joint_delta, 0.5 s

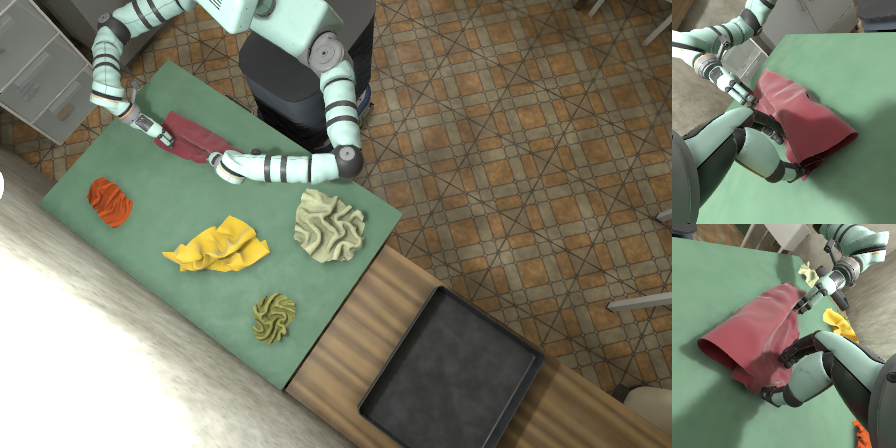R joints 88 56 -41 95 129 -93 -8, 596 -98 12, 0 1 -100, 0 100 1, 40, tips 13 13 104, 18 66 105, 4 66 105. L joints 102 72 -65 105 135 -72 -18, 565 117 13, 1 0 -100, -1 100 0, 40, tips 13 -13 104, 18 -65 105, 4 -66 105. Torso joints 38. Base. Camera 763 676 1245, -20 -15 -97, -57 82 -1

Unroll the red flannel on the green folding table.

R503495497496497500502488t500507500i500493500m500494500 L500495499498497501503476t500494500i500507500m500507500
